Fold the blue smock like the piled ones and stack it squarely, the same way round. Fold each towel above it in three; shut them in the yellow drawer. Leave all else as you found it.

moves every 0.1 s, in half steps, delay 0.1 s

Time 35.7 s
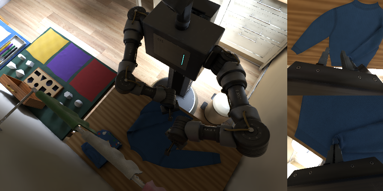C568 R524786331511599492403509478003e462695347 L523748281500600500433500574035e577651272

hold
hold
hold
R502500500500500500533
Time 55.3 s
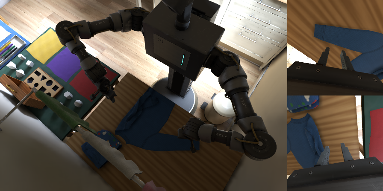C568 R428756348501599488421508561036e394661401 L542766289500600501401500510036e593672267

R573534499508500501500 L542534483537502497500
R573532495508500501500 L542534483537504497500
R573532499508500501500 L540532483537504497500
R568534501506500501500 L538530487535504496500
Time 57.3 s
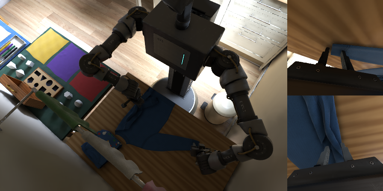C568 R467781348500600500421500561036e418680366 L564789281506587548401499515036e602689269

R505520509
R505520507
R503518504
R503512504
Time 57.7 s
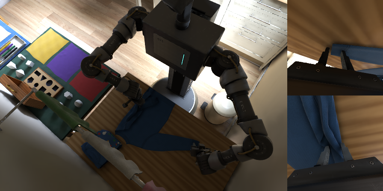C568 R468785349500600500421500561036e419684366 L564789281506587548401499515036e602689269

R502504502
hold
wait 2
R500500500500500500497 L498504500498500498497
L496502500
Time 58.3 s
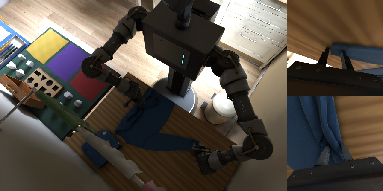C568 R468786350500600500421500561036e419685366 L564789281506587548401499515036e602689269

L494502501500500498497
R498500498500500500497 L494504501
L494504501500500500497
R500500500500500500497 L494504501
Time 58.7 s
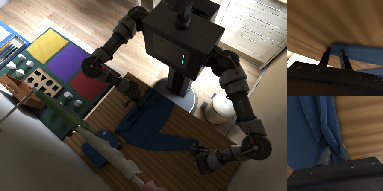C568 R468786349500600500421500561030e419685366 L563789281507587548401500515030e601689269

L494504501498500500497
R500500500500500500497 L492504501
L494502501500500500497
R500500498500500500497 L494504501
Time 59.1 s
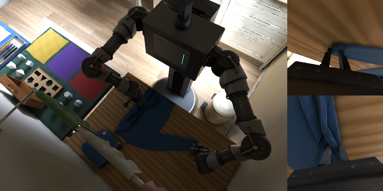C568 R468786350500600500421500561024e419685366 L562789281507588548401500515024e600689268

L496504501500500500497
R500500500500500500497
L500502500500500500497
R500500500500500500497
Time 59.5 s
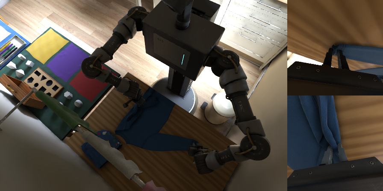C568 R468786349500600500421500561018e419685366 L561789281507587548401499515017e600689268

L500504500500500498497
R500500500500498500497
R500500500 L500504500498500500497
R500500500500500500497
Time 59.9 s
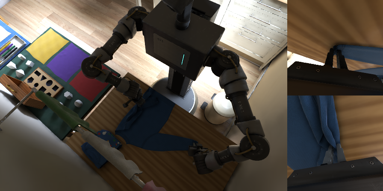C568 R468786349500600500421500561012e419685366 L561789281507587548401500515012e599689268

L502504500500500500497
R500500498500500500497
hold
hold
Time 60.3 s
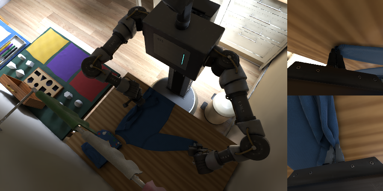C568 R468786349500600500421500561005e419685366 L561789281507587548401499515003e599689268

hold
R504492497504500502497
R509484493505500507500
R513480492505500509500
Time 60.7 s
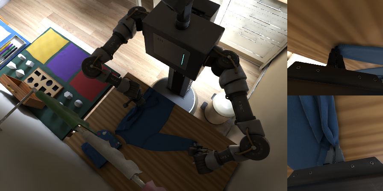C568 R469785349499600501421498561004e420685365 L561789281507587548401499515003e599689268

R513482490507500509500
R516488486509500509500
R520492482509500511504
R525496481509500511500
